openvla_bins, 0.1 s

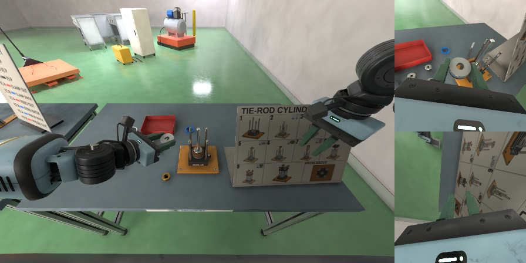R 311 41 360, -1 70 71, -43 -65 63, 26. L -108 27 463, 57 -21 80, 78 45 -44, 47. Base. Head 0 45. Camera 504, 0 -71 -71

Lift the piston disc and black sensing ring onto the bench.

128 128 128 128 128 128 61 116 142 136 127 124 127 95 128 128 128 128 128
